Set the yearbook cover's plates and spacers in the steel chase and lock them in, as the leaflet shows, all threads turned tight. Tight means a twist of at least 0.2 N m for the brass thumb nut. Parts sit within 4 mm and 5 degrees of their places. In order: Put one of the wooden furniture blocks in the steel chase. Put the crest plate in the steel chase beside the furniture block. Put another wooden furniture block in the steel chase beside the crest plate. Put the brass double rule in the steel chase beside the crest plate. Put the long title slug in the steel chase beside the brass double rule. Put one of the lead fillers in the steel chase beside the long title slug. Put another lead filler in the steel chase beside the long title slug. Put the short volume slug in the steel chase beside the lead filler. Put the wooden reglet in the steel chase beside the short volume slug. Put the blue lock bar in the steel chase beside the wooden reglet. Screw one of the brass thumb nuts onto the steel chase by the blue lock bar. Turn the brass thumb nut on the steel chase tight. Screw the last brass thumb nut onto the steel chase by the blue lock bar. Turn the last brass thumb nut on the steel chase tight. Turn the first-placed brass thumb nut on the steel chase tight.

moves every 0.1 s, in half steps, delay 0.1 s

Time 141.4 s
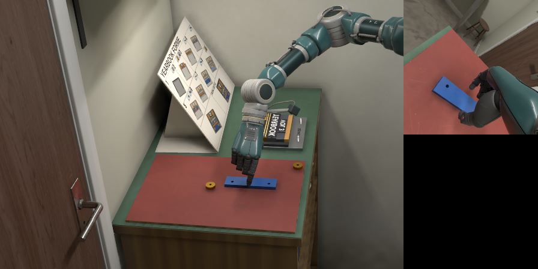C532 R513766620485599504482501402021t516521624i516571625m507543573r490540565l479539559e582694693

R503520497t499496501i499506501l500500501
R503516497e496502496
R501510499t500501500
hold
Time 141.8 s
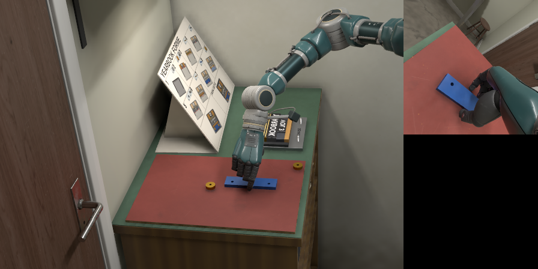C532 R513770620484599504482501402027t515517625i515575625m507543574r490540566l479539560e582695692

hold
hold
R501502499t500504500i500497500
Rt500506500i500495500
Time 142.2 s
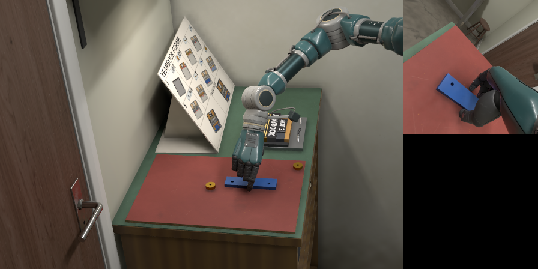C532 R513770620484599504482501402027t515517625i515575625m507543574r490540566l479539560e582695692

hold
Rt500501500i500494500
R503502500t500499500i500494500
Ri500493500
Ri500492500
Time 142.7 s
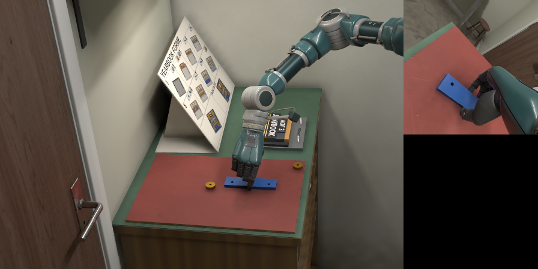C532 R513770619484599504482501402023t515520625i515572626m507543574r490540566l479539560e582695692

Ri500491499
Rt501511498i502487497m500500499r500500499l500500499
Rt503528492i505473490m500500497r500500497l500500497
R503504503t504542484i507461481
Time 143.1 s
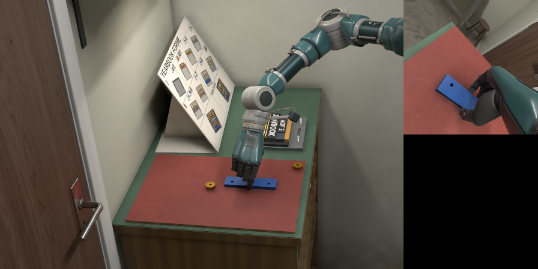C532 R513770619484599504482501402020t515521624i515568626m507543573r490540565l479539559e582695692

Rt505543482i508459479m500500497r500500497l501501497
R504502501t504543482i507458478m500500497r500500497
R504498501m500500497r500500497l501501498
R503490500m500500497r500500497l500500498
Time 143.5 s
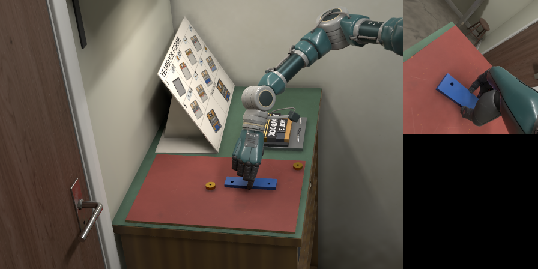C532 R513770620484599504482501402018t515523624i515569626m507544569r490540561l479540555e582695692

R503476497t504538485i507459481m500500497l500500498
R504458498t504531489i505466486m500500497r500501497l500500498
R510444510500492500500t503523494i503474491m500500497l500501498
R518440525500480500500t503522494i503476492m500500497r500501497l500501498
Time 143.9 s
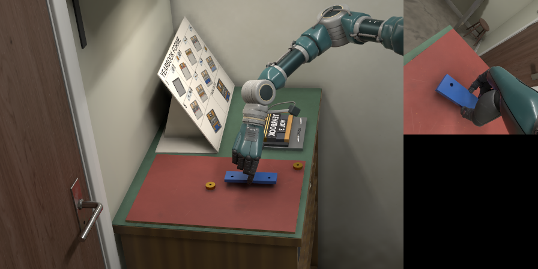C532 R514762621484599504484501401019t515522624i515569626m507544565r490541558l478541553e584692694

R531460546501466499500t503527492i505472490m500501498r500501498l500501498
R542482564501452499500t503532490i506468488
R552494579500440500500t503536487i506464484m500501499r500502499e530494517
R558496590500432500500t504539485i507461482
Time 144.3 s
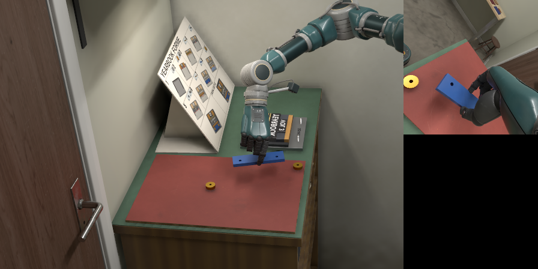C532 R522757634484599499517502402019t516522624i514568626m507545563r490542556l478542551e591690698

R561496596501428499500t504543482i508458479
R562496597500428497500
R562498597500428497500
R562498597501426499500
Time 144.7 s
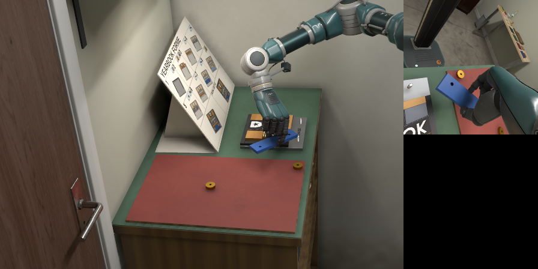C532 R535756655487599491565501424019t516523624i515568626m507545562r490543556l478542551e597689701

R562498597501426499500e517490508
R560498594501430499500e517488508
R554500583501438499500e517488508
R545504569503448497500
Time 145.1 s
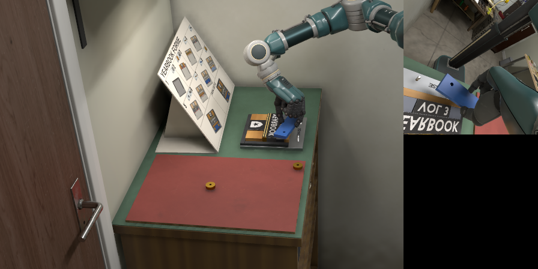C532 R547756674494599486593501465019t515523624i516569626m507545562r490543556l478542551e602686703

R531516549504464498500
R519528526503478500500
R510522512
R504506504501496499500
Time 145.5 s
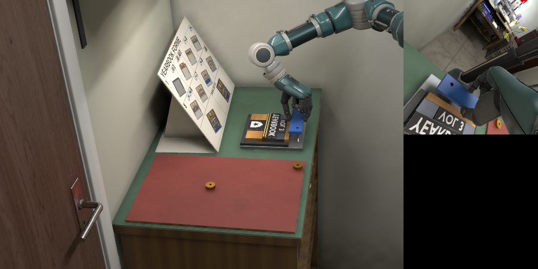C532 R551760682497599486598501482019t515523624i516569626m507545562r490543556l478542551e603687704

hold
hold
R501502496499502499500
R501506496
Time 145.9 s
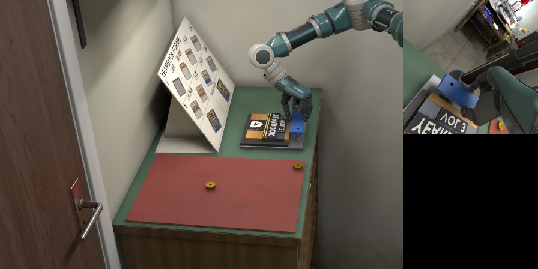C532 R552761682498599485599500483019t515523624i516569626m507545562r490543556l478542551e603687704

R503510497499502499500
R503512497
R501510499
R501506499
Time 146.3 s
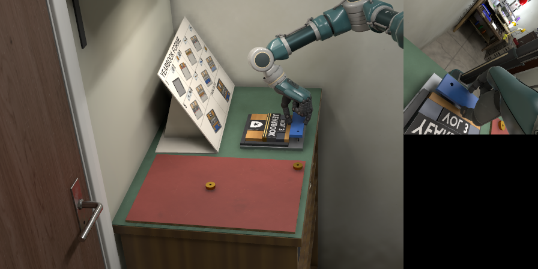C532 R552763682498599485598499482019t515523624i516569626m507545562r490543556l478542551e602688703

R503504497
R503504497
hold
R501500499
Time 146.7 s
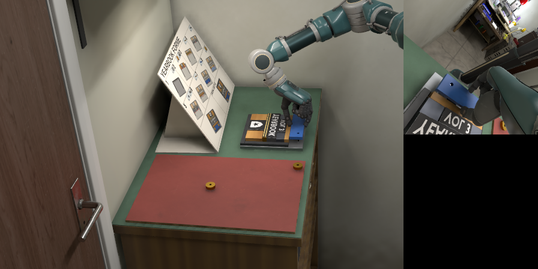C532 R552764682498599485598499482019t515523624i516569626m507545562r490543556l478542551e602688703

hold
hold
R501502499t504533488i505466486
Rt501512498i501488497
Rt500499500i500501500
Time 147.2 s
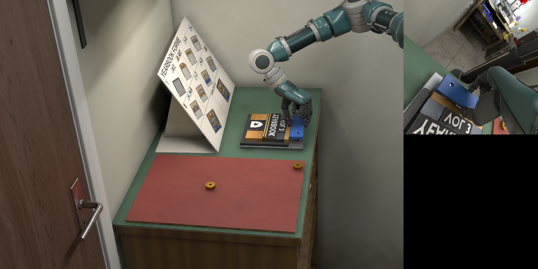C532 R552764682498599485598499482019t515523624i516569626m507545562r490543556l478542551e602688703

R501500499499500501500i500501500
R499498499502500507500t500498500i500501500
R499498499503502514500t500497500i500501500
R499496499503502517500t500494500i500504500m500499502r500499501l500499501
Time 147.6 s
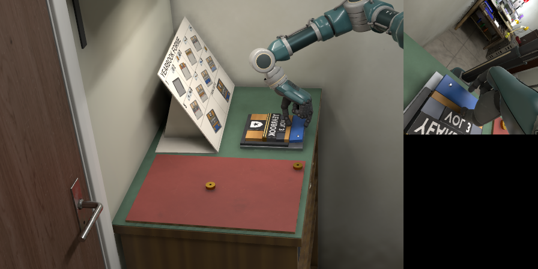C532 R551764682493599485598505481021t515522624i515572626m507545562r490543556l478542551e604687704

R501496499503504517500m500499506r500499502
R503498497505504518500m500498507r500499505l500499504
R504500498503504520500t501495501m500499507r500499504
R507500498503502520500t501500500i500500499m499500505r500499507l501499506
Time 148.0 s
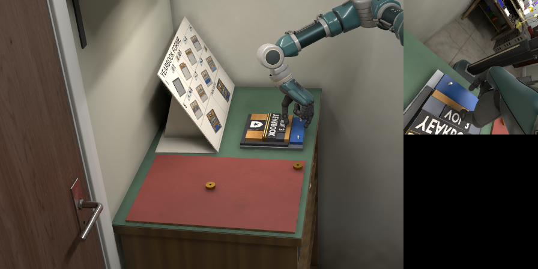C532 R550764682479597488596518479028t515516624i515576626m507543570r490541560l478540554e611686706

R508500497503502520500t500502500m499501504
R508500497503504520500r500499504l501499504
R507502498503504520500
R507504498503502520500
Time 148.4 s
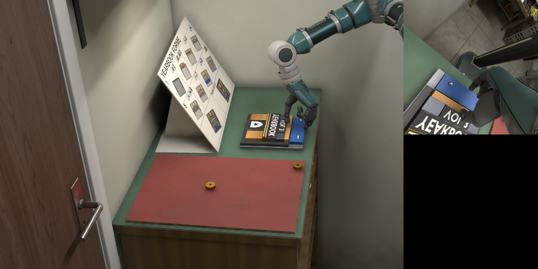C532 R551765682465593491592533478027t515518624i515576625m506544574r491540565l479539559e618683707

R508504497505502518500
R508504497505504518500
R506504497503504517500
R504502498
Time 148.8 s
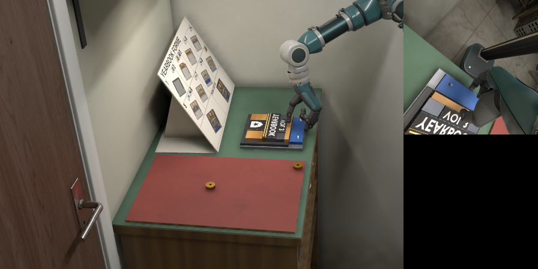C532 R552766682453588495586545477027t515518624i515576625m506544574r491540566l479539560e625682708

hold
hold
R508490497t500498500i500501500
R515478495i500502500
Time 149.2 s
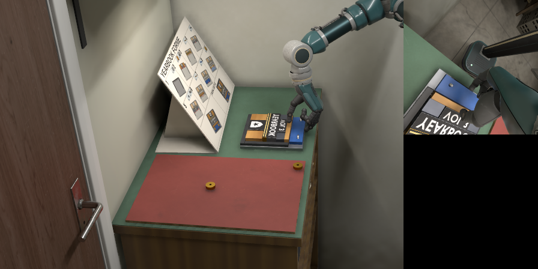C532 R552765682452587495586546477027t515518624i515576625m506544574r491540566l479539560e626681708

R514466494t500499500
R508460497
R503472497
hold
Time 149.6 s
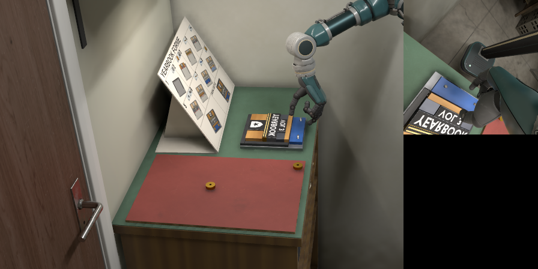C532 R554758682452587495586546477029t515517624i515578625m506544574r491540566l479539560e629679708

hold
hold
hold
Rt500497501i500504501m500500504
Rt500488502i503512502m499505523
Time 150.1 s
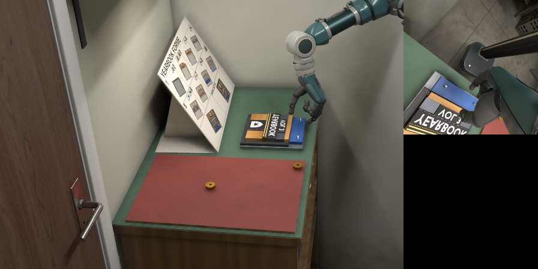C532 R554758682452587495586546477030t515516624i515579625m506544575r491540566l479539560e629680708

Rt500479500i505522500m499528544
Rt500477498i505521498m501551543
Rt500484497i504511498m501550524
Ri504506499m501535506
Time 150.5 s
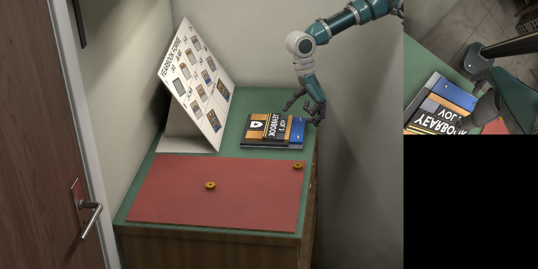C532 R554758682452587495586546477090t515491624i521603625m506590625r491540566l479539560e629680708

Rm500517500
hold
hold
R500484497498498493500t500508502i500494501m500497500
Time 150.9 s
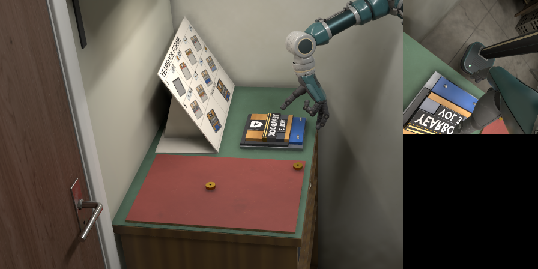C532 R554758682452587495586546477096t515488623i524606624m506606625r491540566l479539560e629679708

R494472495497500483500t500514502i500489501m500491500
R480472484496506477500t500516501i500486501m500488500
R465480467498516479500t500511500i500488500m500488500
R447490448499528483500t500509500i500489500m500488500
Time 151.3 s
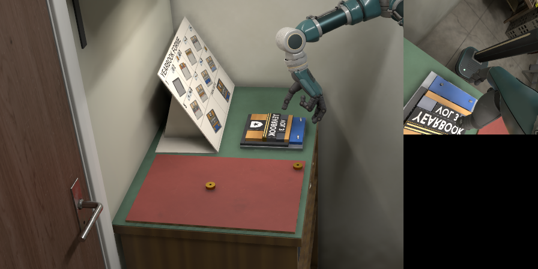C532 R550753679464593495590533471072t515505625i524590626m506594625r491540566l479539560e620682708

R434498436501536487500t500506500i500489500m500488500e413516484
R423502425500544489500t500505500i500496500m500489500
R414504416498550487500t500503500i500496500m500495500
R409506412497552486500t500503500m500496500
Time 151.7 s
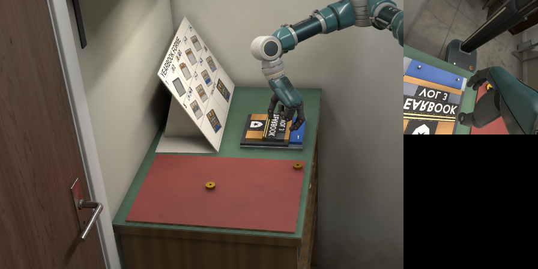C532 R534754664474596505579524444054t515512625i524581626m506581625r491540566l479539560e599686702

R411504414497552486500t500499500i500500499m500499500
R411504414497552489500t501509499i499495499m500494499r499500499l500500499
R410504415495554490500t500501500i500499500m500499500r499500500l500500501e422514446
R411504417493554490500t500507499i500496500m500497499l500500499e427510443
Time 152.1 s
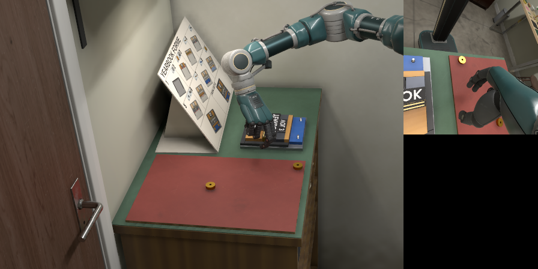C532 R515755646487599510554516417045t515517624i523577625m506577625r490540565l479539559e579691691

R410504418491552492500t500498500i500502500m500502500l500500501
R411506419490552493500
R414506422489552495500
R426504433490546496500
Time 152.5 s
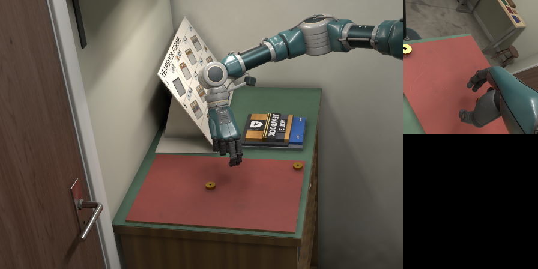C532 R496756628497600507519507402048t515515624i523579625m506578625r490540566l479539560e565694677

R439506445491536497500
R459514462494526500500
R477522478497516500500
R491516492
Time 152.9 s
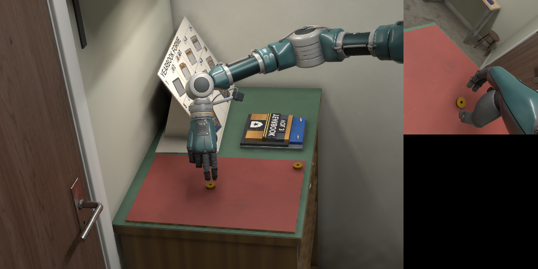C532 R486759619500600502499502400048t515515624i523579625m506578625r490540566l479539560e559697669

hold
R501500499500500503500
hold
hold
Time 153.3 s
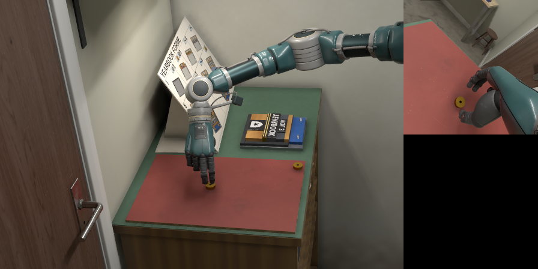C532 R485760619499600502498502400048t515515624i523579625m506578625r490540566l479539560e559698669

Re499492499
R503498497e496482499
Re491472497
Re490468496
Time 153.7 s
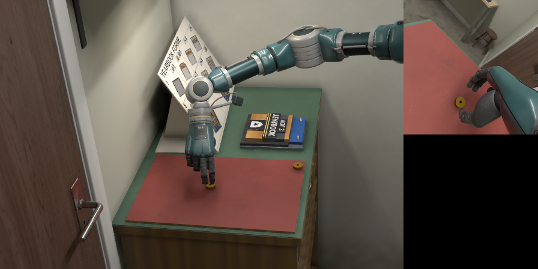C532 R485760619499600502498502400048t515515624i523579625m506578625r490540566l479539560e559694669

Re491468495
R503498497e488470492
Re491472492
Re488476489
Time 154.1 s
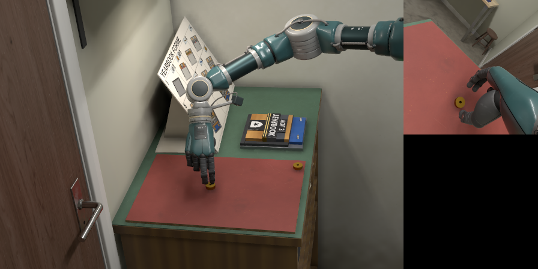C532 R485760619499600502498502400048t515515624i523579625m506578625r490540566l479539560e557687668

hold
hold
hold
R504508498t500504500i500497500m500497500
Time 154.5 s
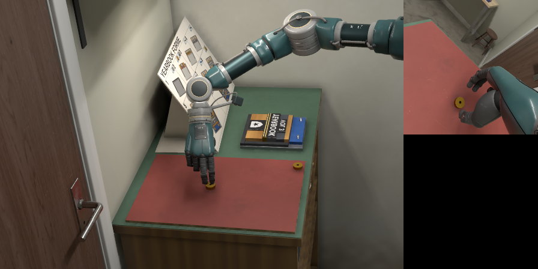C532 R485760619499600502498502400048t515515624i523579625m506578625r490540566l479539560e556685668

R504516498t500505500i500496500m500496500
R503522500t500505500i500496500m500496500
R501524499t500504500i500496500m500496500
R504524498t500504500i500496500m500496500
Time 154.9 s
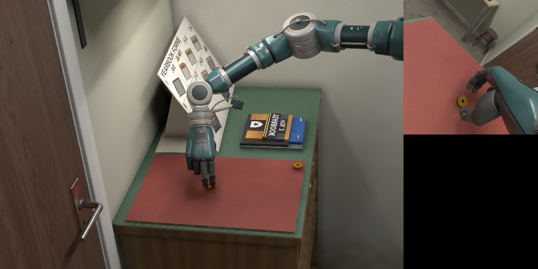C532 R485765619499600502498502400038t515520624i523574625m506574625r490540566l479539560e556688667

R503522500t500504500i500496500m500496500
R501520499t500504500i500496500m501496500
R503516497t500504500i500496500m501496500
R503508497t500504500i500497500m500496500
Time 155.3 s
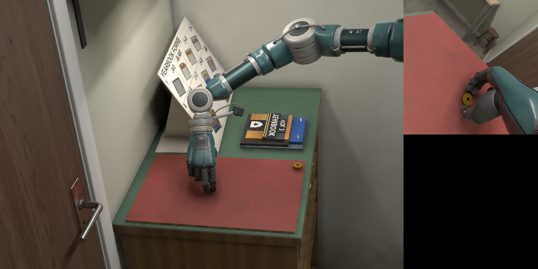C532 R485769619499600502498502400028t515525624i523569625m507568625r490540566l479539560e556691666

Rt500504500i500496500m500496500
Rt499504500m500496500
Rt499505500i500496500m500496500
Ri500497500m500500501
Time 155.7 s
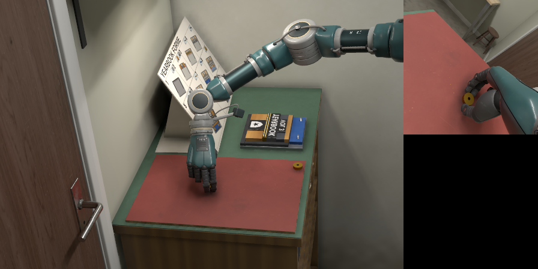C532 R486769619499600502498502400021t515528625i523564625m507564625r490540566l479539560e556691666

Rt500500499i500496500m500501500
Rt500505499i500500499m500498499l500500499
Rt501510497i500498499m500495498r500501498l500500498
Rt501512497r500500497l501500497
R503496497i499496499m499495498l501501497e498492496
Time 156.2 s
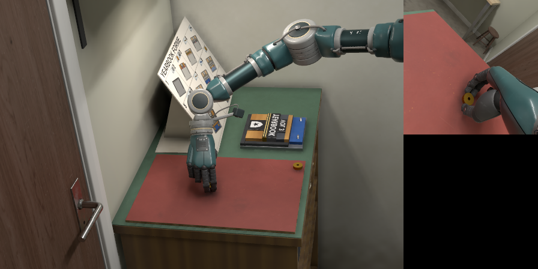C532 R486770619499600502498502400019t515530624i524564625m507564625r490540564l478539559e556691666

R503486497r500500497
R503472497i499495499r500500497l501501498
R504458501l500500498
R516446509500496500500t500510498r500501497l500500498
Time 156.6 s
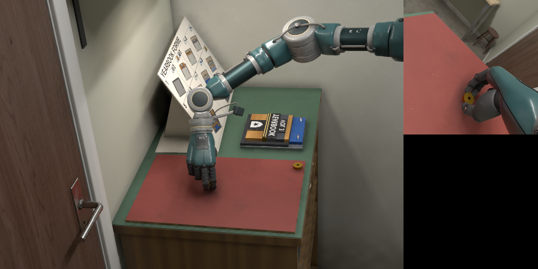C532 R486766619499600502498502400018t515530624i523564625m506564625r490540561l479540555e556687667

R530442520500492500500m500494498l500500498
R552460535500486500500t500511497r500501497l500501498
R571480550500482500500t501512497i499494499l500501498e539480555
R587492565500476500500i499494498r500501498l500501498e553482563
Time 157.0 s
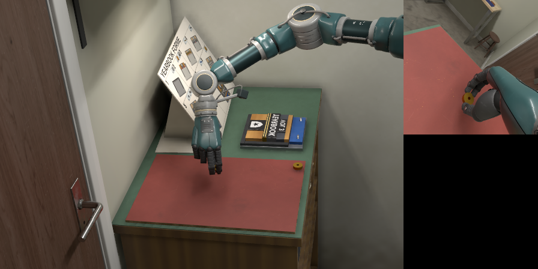C532 R493757625499600502506502400018t515531624i523564625m506563625r490541558l478541553e563681678

R597496572500472497500
R603498575500470497500r500501499
R604498576500470500500r500502499
R606498577500470500500e574492556
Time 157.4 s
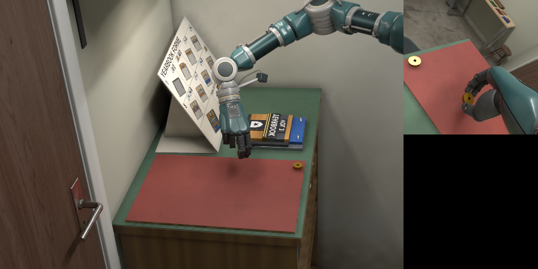C532 R514756641499600502526502403018t515531624i523564625m506563625r490542556l478541551e579680692

R606498577500470497500e575490549
R601496576500472497500e576496541
R599496573501472499500e578500537
R590498565501474499500e570502530
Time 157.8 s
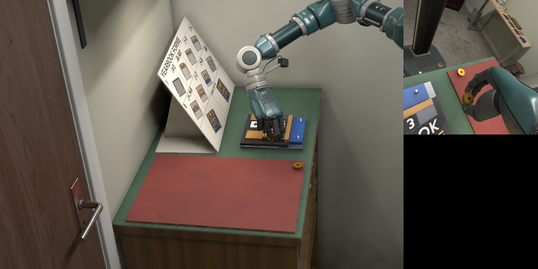C532 R536756658499600501545502411018t515531624i523564625m506563625r490543556l478541551e597678702

R575504554501478499500e557504521
R552518538501486499500e536506512
R532528522501492499500e513506504
R514520508500496497500
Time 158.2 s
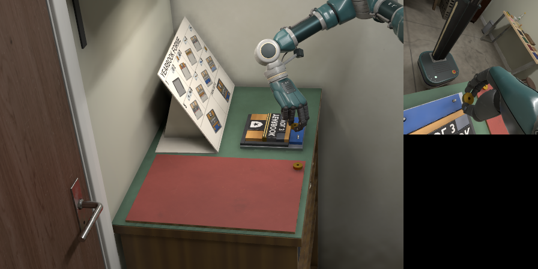C532 R550758669499600501557502418018t515531624i523564625m506563625r490543556l478541551e606679705

R504506501t500512497
hold
hold
R503502500503500500500
